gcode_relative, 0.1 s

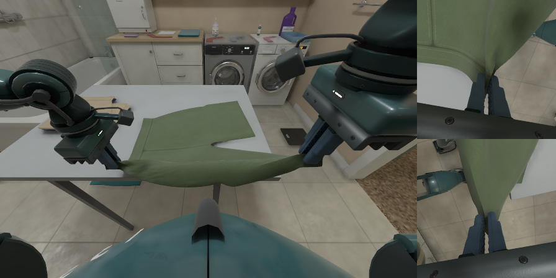R 259 -171 1015, 1 -1 -100, 100 0 1, 7. L 326 249 895, 1 0 -100, -100 0 -1, 7. Base. Head 0 45. Camera 111 0 1197, 71 0 -71, 0 -100 0

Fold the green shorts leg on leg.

T1 G91 G1 X-1.6 Y0.1 Z1.7 A0.0 B0.0 C0.0 S7.9
T2 G91 G1 X-1.5 Y-0.1 Z0.9 A0.0 B0.0 C0.0 S7.6
